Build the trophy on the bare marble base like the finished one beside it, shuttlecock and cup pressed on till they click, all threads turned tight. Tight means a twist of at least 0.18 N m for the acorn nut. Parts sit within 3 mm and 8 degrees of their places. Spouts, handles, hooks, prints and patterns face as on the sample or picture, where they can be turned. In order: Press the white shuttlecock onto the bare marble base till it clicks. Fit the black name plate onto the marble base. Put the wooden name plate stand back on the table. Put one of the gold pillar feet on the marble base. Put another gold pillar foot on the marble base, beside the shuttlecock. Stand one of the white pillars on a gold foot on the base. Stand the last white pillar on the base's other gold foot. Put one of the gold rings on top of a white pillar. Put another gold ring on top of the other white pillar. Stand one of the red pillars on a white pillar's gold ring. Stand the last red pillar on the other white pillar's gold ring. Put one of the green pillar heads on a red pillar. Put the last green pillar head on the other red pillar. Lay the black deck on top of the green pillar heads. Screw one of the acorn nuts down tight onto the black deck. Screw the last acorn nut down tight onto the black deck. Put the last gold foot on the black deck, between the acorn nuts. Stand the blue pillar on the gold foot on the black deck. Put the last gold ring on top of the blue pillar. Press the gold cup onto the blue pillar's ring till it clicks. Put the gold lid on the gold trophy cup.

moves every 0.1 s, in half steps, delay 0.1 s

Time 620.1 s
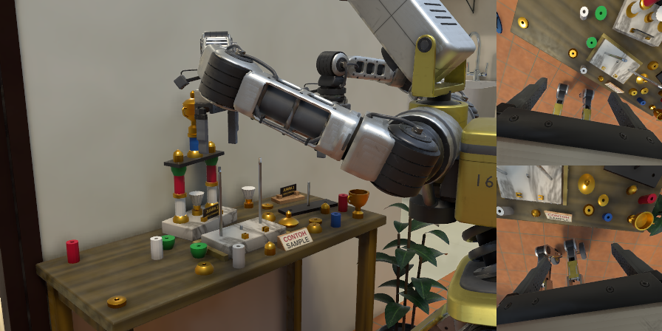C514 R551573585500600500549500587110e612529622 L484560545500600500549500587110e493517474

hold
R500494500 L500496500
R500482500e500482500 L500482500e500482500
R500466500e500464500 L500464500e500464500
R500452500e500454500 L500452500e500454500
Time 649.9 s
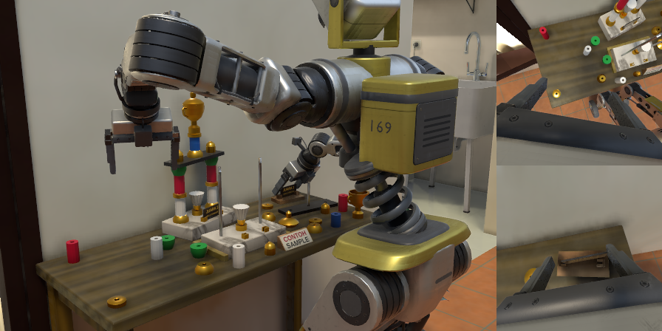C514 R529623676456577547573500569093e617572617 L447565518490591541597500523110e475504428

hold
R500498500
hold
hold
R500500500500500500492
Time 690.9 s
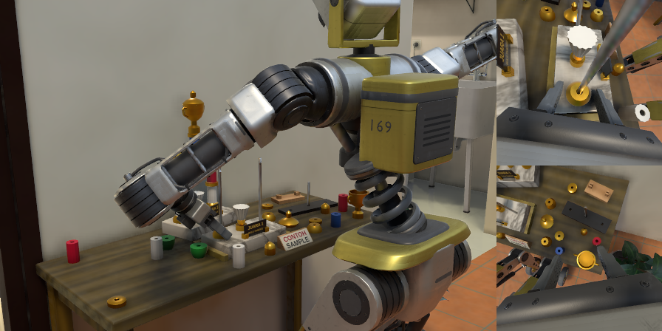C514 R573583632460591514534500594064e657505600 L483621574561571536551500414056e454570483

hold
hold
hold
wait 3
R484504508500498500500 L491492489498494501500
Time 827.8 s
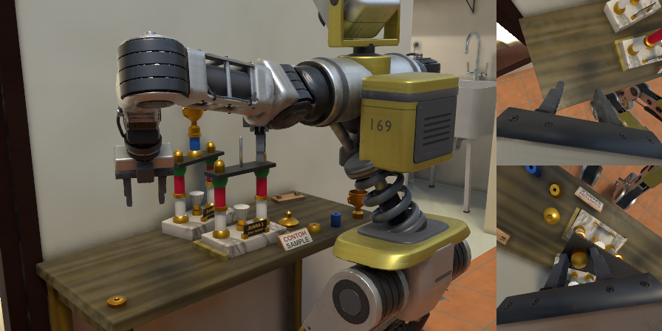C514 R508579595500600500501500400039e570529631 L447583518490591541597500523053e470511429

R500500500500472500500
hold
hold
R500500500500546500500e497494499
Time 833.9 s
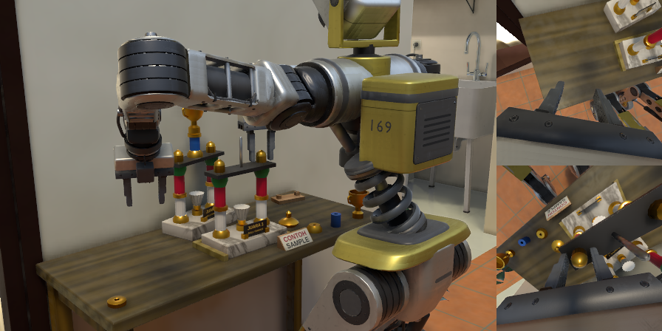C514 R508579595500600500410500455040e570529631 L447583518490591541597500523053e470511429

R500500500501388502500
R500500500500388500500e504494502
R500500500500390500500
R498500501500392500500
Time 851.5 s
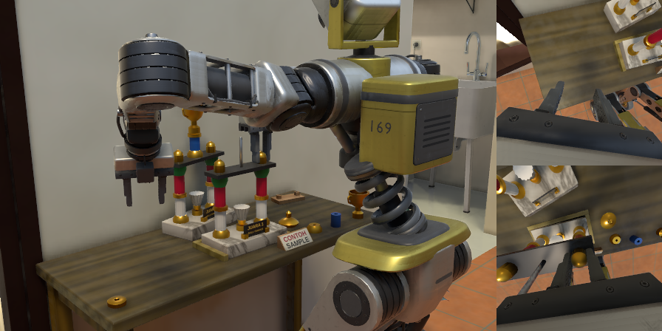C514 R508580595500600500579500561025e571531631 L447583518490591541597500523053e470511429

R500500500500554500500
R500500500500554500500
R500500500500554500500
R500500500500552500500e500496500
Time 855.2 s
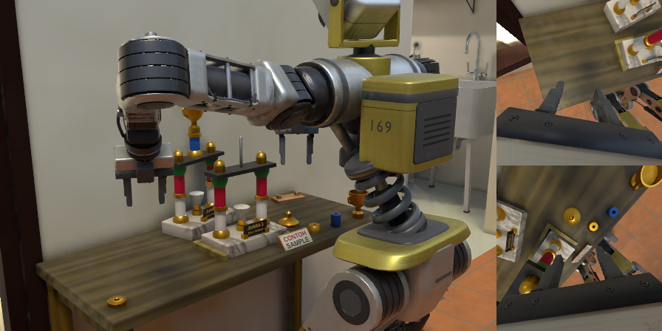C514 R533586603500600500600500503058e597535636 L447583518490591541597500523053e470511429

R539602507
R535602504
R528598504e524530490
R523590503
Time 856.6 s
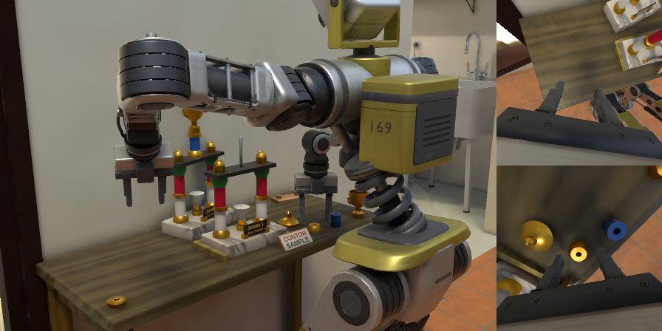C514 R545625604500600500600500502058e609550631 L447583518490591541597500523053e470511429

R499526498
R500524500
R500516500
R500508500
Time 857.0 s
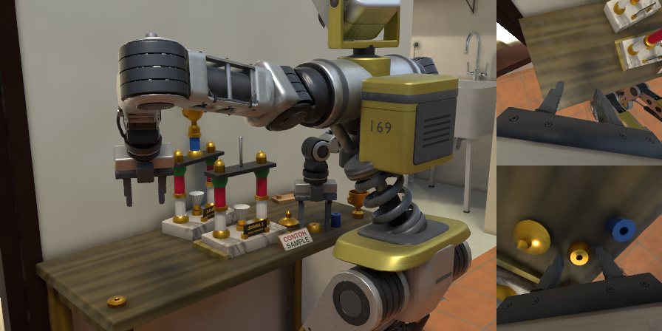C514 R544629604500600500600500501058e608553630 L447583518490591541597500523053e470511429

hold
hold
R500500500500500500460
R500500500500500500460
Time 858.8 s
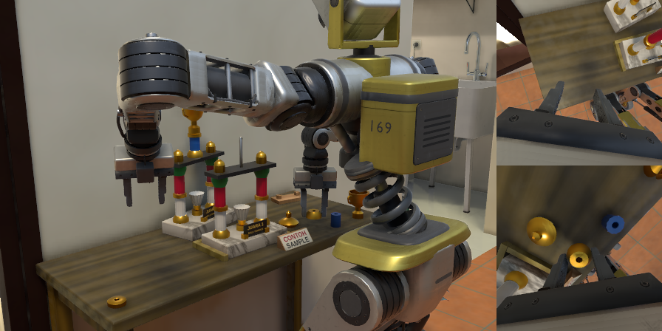C514 R544618603499600500600501501043e608548632 L447583518490591541597500523053e470511429

R479398480
R471400475
R465406472e441460510
R461408470
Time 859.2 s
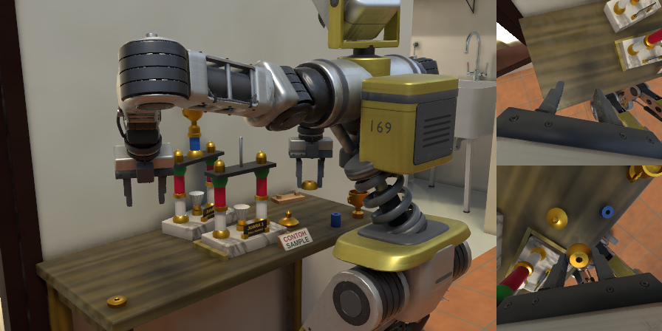C514 R539596599499600500600501501043e603541634 L447583518490591541597500523053e470511429

R455410469
R449414470
R443416471
R438420472e422440487 Le500502500
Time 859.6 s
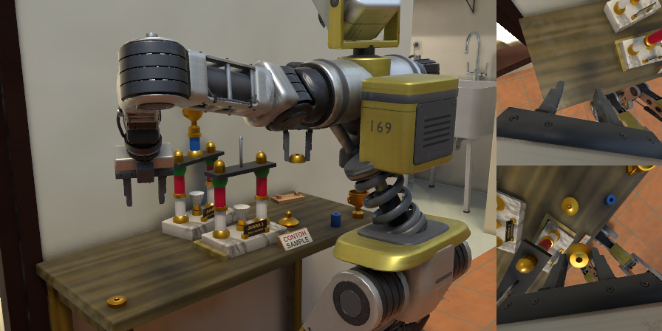C514 R531579594499600500600501501043e588532635 L447583518490591541597500523053e470511429

R431426474500500500500e424430478
R423434477e424440471
R413446480
R411460484e427460460
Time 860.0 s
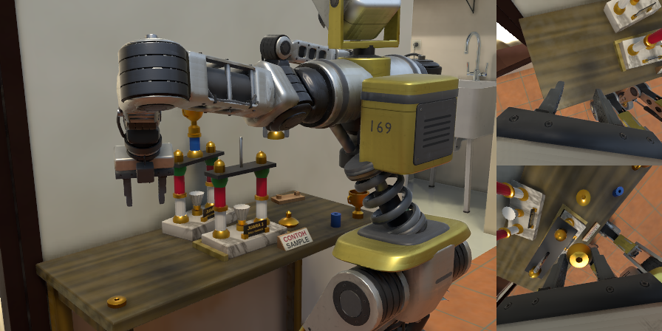C514 R515561587500600500600500501043e571519631 L447583518490591541597500523053e470512429

R419480486e442460463
R434498491e455476469
R457514495
R477520497
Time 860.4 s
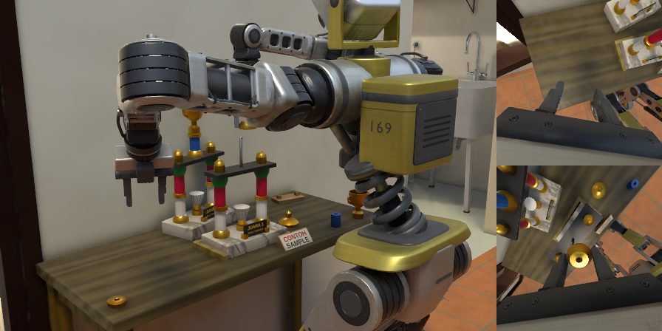C514 R498556584500600500600500501043e558512623 L447583518490591541597500523053e470512429

R491516501
hold
hold
hold
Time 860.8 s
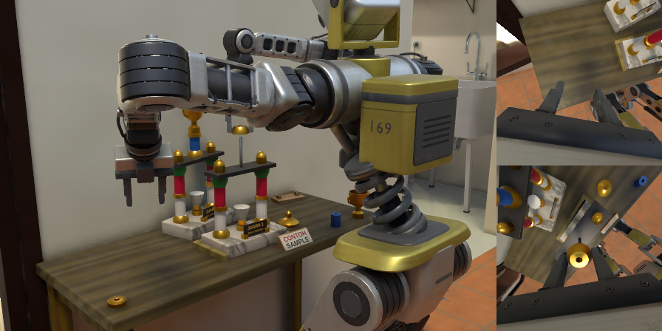C514 R495559584500600500600500501043e556514622 L447583518490591541597500523053e470512429

R502508499
R503514501
R501516502
R501516502
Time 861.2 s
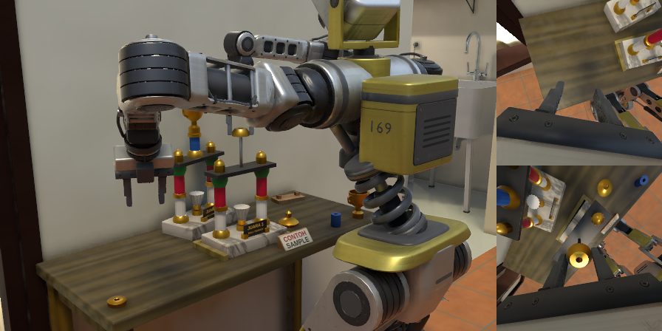C514 R495560584500600500600500501043e556514623 L447583518490591541597500523053e470512429

R500522500
R500532500
R500550500
R500564500
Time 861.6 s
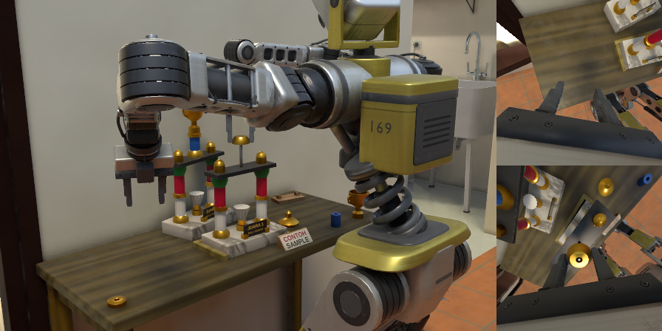C514 R495565584500600500600500501043e556517623 L447583518490591541597500523053e470512429

R500560500
R500546500
R500532500
R500522500
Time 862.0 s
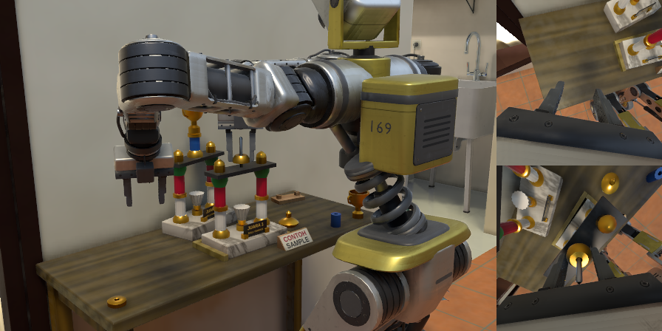C514 R495578585500600500600500501043e556524624 L447583518490591541597500523053e470512429

R500514500
R500508500500500500513
R500504500
hold
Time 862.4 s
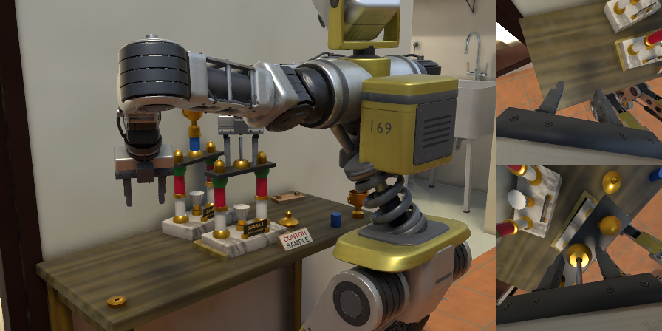C514 R495580585500600500600500501055e556526624 L447583518490591541597500523053e470512429

hold
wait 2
R500486512
R500470523
R509456534
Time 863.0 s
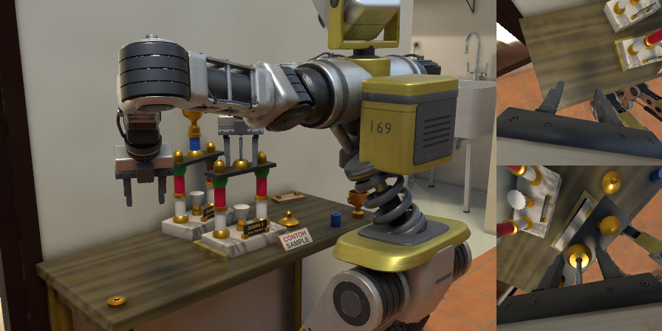C514 R495580585500600500600500501056e556525624 L447583518490591541597500523053e470512429

R522452540e535470519
R545456543
R567464541500502500488
R586482537
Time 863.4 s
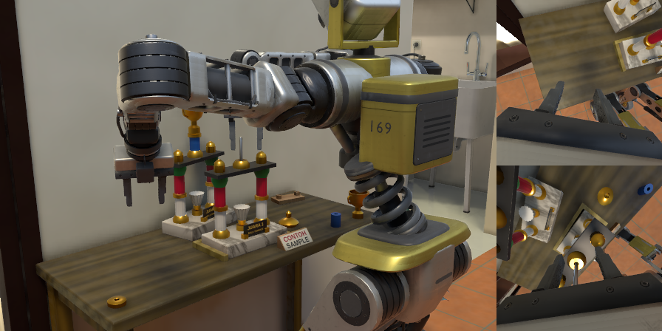C514 R500570593500600500600500501056e564520628 L447583518490591541597500523053e470512429

R596500535
R600520533
R598536530
R593550526
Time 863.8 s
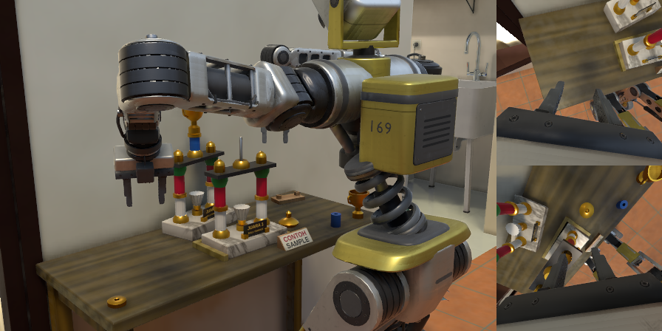C514 R520570601499600500600501500044e584521635 L447583518490591541597500523053e470512429

R587558524e598526504
R583566525e594522497
R578572525
R575576523
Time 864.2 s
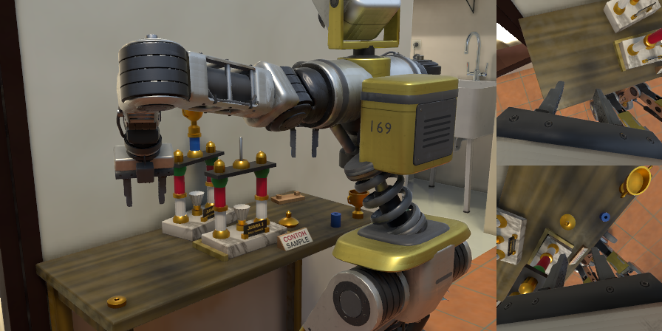C514 R539582606499600500600501500044e605527636 L447583518490591541597500523053e470512429

R568580520
R560588518
R553592517500498500500
R541590513
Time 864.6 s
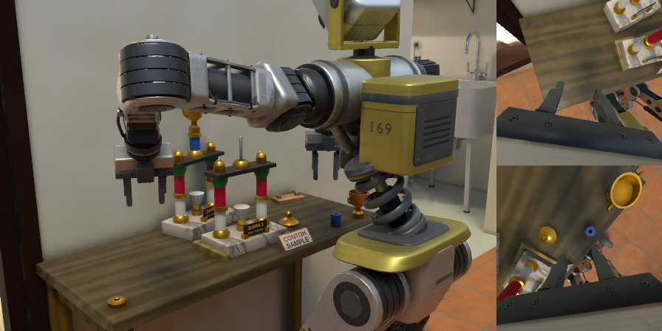C514 R554599611499600500600501500044e622533631 L447583518490591541597500523053e470512429

R529584508
R516568504
R507546503
R501524502e492502502
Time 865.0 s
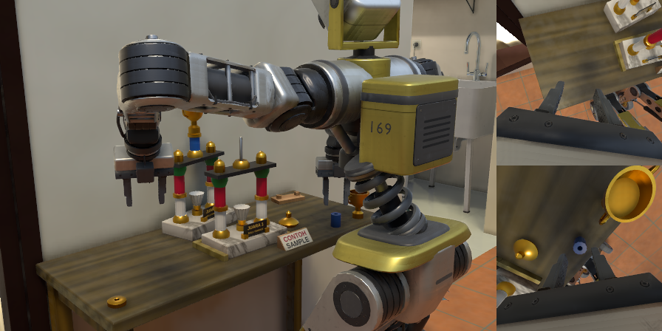C514 R560615613500600500600500501044e627538629 L447583518490591541597500523053e470512429

hold
hold
hold
R499506498
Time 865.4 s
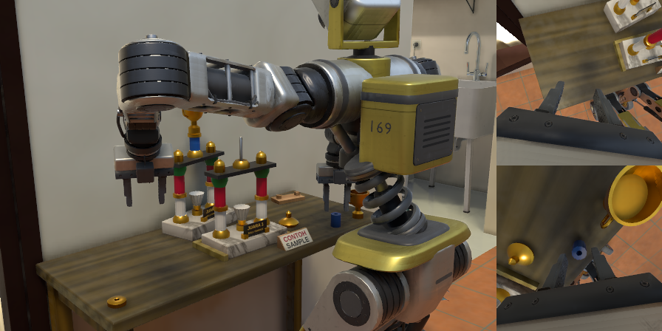C514 R561620613499600500600501501044e626538629 L447583518490591541597500523053e470512429

R499514498
R500526500
R500532500
R499528498
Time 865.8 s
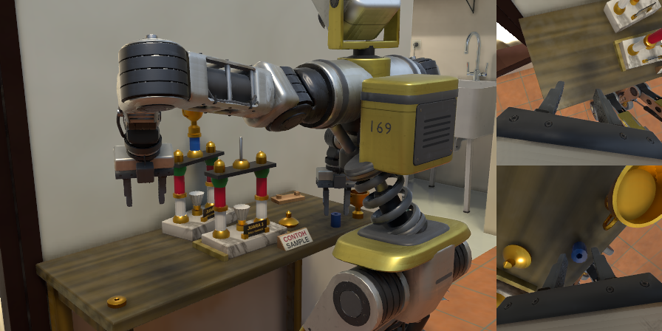C514 R561624613500600500600500501044e625540629 L447583518490591541597500523053e470512429

R500522500
R500514500
R500510500
hold
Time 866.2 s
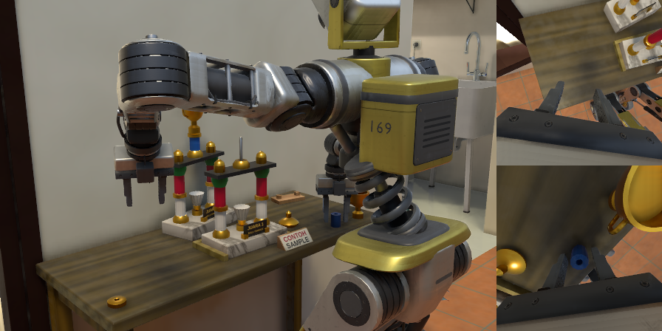C514 R560628613499600500600501501044e624542629 L447583518490591541597500523053e470512429

hold
R500500500501500497460
R500500500501500497460
R500500500500500500460
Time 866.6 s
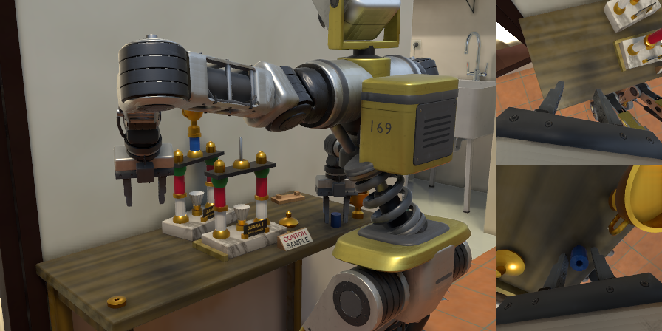C514 R561629613501600500600499501028e623542629 L447583518490591541597500523053e470512429

R500500500500500500490
R500500500500500500490
R500500500500500500490
hold
hold
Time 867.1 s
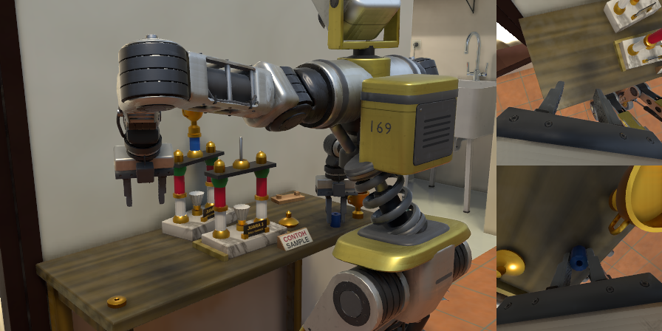C514 R561629613500600500600500501027e623542630 L447583518490591541597500523053e470512429

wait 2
R497480499
R491460496
R479438492
R466422486
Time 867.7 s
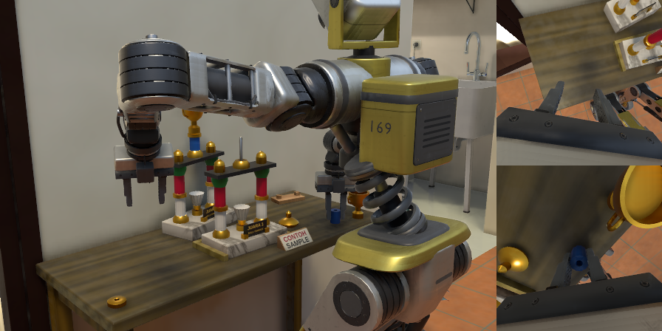C514 R560625612500600500600500501027e624541630 L447583518490591541597500523053e470512429

R453412480e461476517
R445412475e447474521
R439414474
R437416473
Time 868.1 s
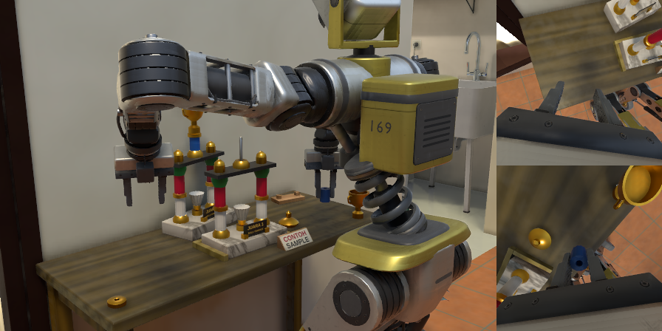C514 R550607608500600500600500501027e616536633 L447583518490591541597500523053e470511429

R434416472
R434416472
R436418471
R435418469e422458498 Le500502500
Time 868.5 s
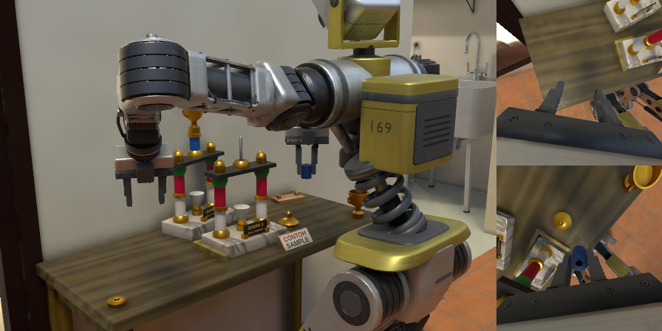C514 R538591603501600500600499501027e600531636 L447583518490591541597500523053e470512429

R432420469e419454493
R430422470e416456485
R427426469e418460480
R424430467e418460473
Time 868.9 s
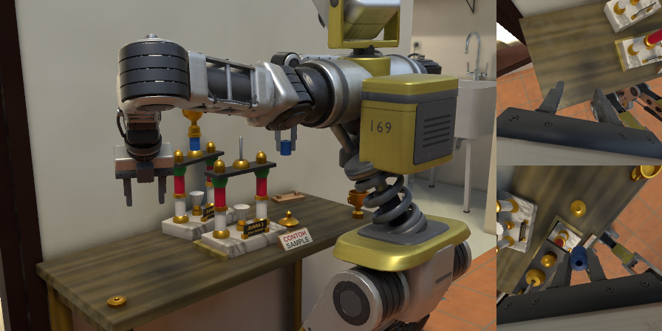C514 R522571596501600500600499501027e582522635 L447583518490591541597500523053e470512429

R419438463
R417446464
R425462468
R437478473
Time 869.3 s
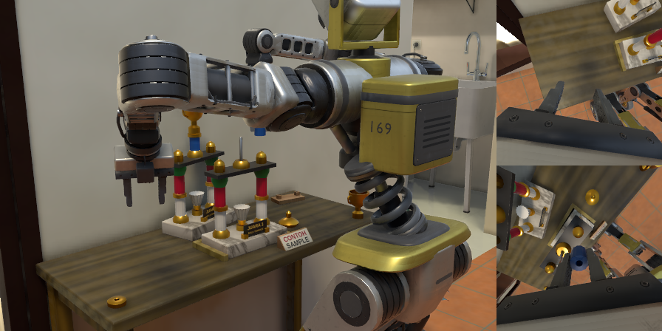C514 R505557589501600500600499501027e564514627 L447583518490591541597500523053e470512429

R458498481
R478512490
R492514498
hold
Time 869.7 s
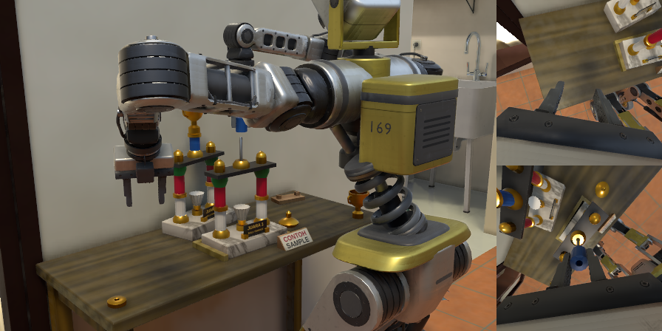C514 R495556584501600500600499501027e555513622 L447583518490591541597500523053e470512429

hold
hold
R500506500
R500512500
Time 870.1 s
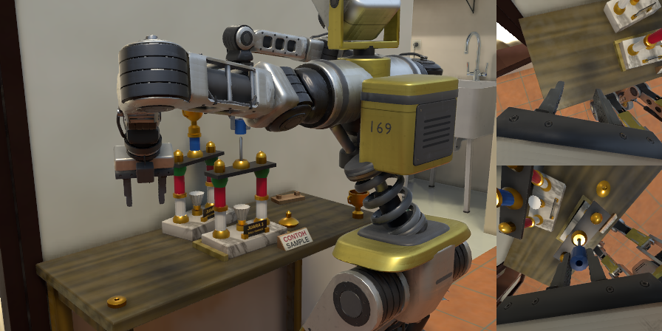C514 R495557584500600500600500501027e555513622 L447583518490591541597500523053e470512429

R500514500
R500514500
R500520500
R500526500
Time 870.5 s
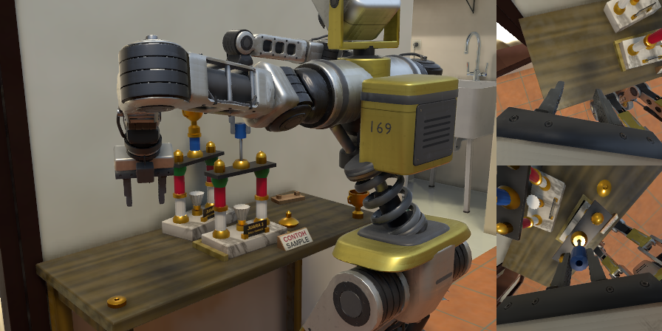C514 R495560584500600500600500501027e555515622 L447583518490591541597500523053e470512429

R500538500
R500548500
R500546500
R500534500
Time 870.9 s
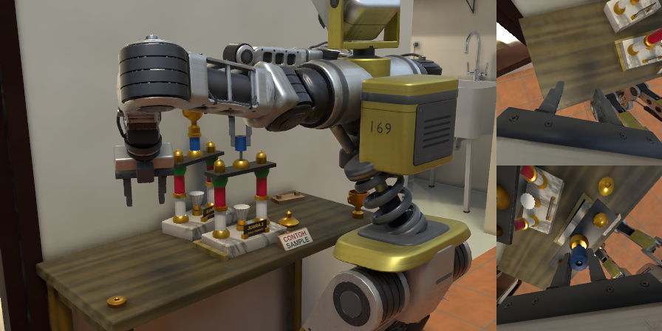C514 R495569584501600500600499501027e555519623 L447583518490591541597500523053e470512429

R500524500
R500518500e504500502
R500512500e500498500
R500506500500500500513
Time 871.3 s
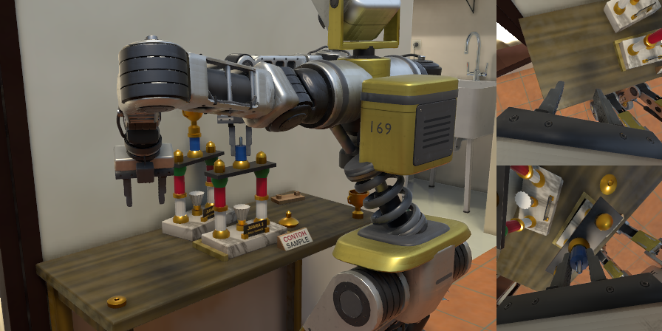C514 R495574584500600500600500501027e555521623 L447583518490591541597500523053e470512429

hold
hold
hold
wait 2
R498482501 L490510495500502500500
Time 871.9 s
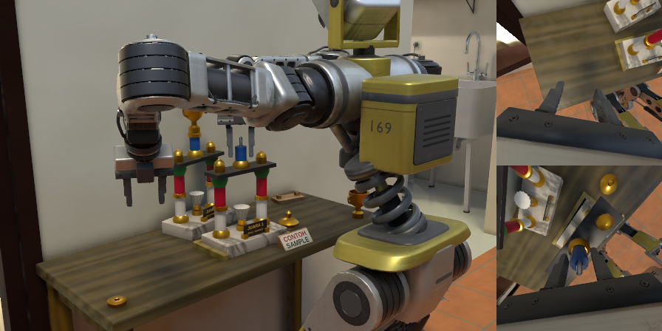C514 R495574584500600500600500501040e555522623 L447583518490591541597500523053e470512429

R499460503501498502500 L477522488497506499500
R503438505501496502500 L472544482495514499500
R511428510503494501500 L474564473495520499500
R520432518504488500500 L476580468493524500500
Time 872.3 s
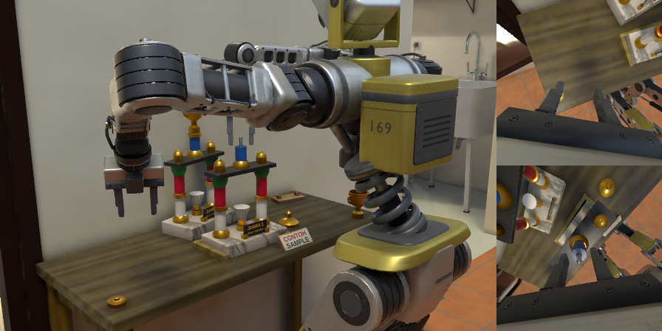C514 R496565585500600501600500503040e556518623 L442590516494592540599500516053e468513430

R532444530506482499500 L475588466493524500500
R548464544509476499500 L475592463493524500500
R560482553511470503500 L474590462491524501500
R570502561511468503500 L477582465492524502500
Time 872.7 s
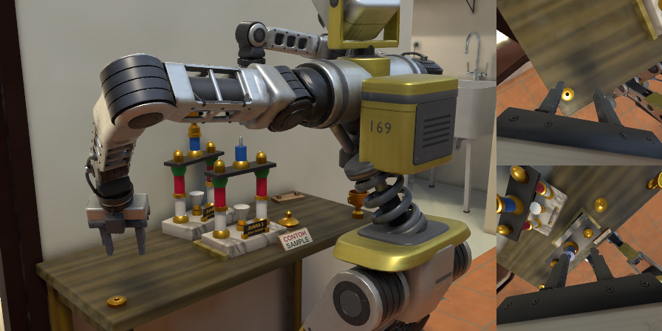C514 R504554592499600506598500518040e562512626 L437609508501594535600500498053e463517433

R574516568511466503500e595510536 L480572470494522501500
R577524573512464504500 L485556479496514500500
R577524573512462504500 L491540489497508502500
R577526573512464504500 L497520495
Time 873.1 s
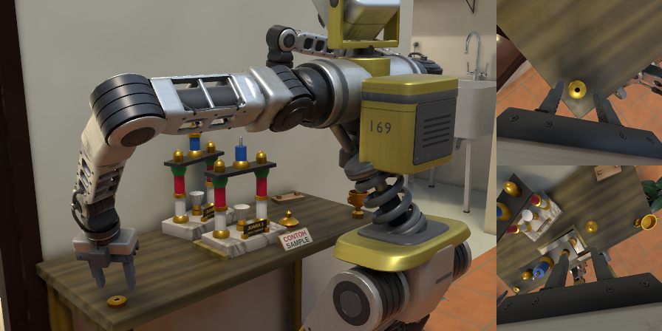C514 R520558607493599514590501543040e583515634 L433623503505595531599500485053e459524437

R573524570510464505500 L499506498
R570522565510464505500 L500500500500500500500
R569522559511464507500
R565522554510462508500
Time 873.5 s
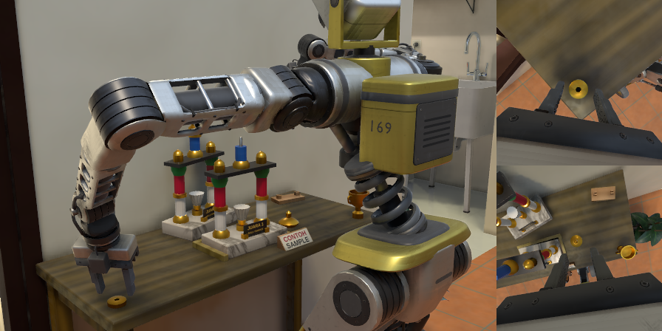C514 R535563621484597519576500565040e608521635 L433624502505595531599500484053e458526438

R565522549508462509500
R564524543508464509500
R567528537508464509500
R573536528506464510500
